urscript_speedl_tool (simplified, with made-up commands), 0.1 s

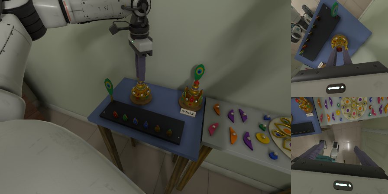R 345 74 70, 0 100 0, 78 0 -62, 128. L -22 322 480, 0 100 0, -37 0 93, 22. Base. Head 38 43. Camera 436, 0 68 73, 100 0 0

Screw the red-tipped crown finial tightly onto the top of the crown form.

right: speedl(in_tool([0.000, 0.000, 0.000, 0.00, 0.00, 0.00]), a=5)
right: rq_move(0)
left: speedl(in_tool([0.000, 0.000, 0.000, 0.00, -0.01, 2.02]), a=5)
left: rq_move(224)
set_base([0.000, 0.000, 0.00])
set_head([0.00, 0.00])
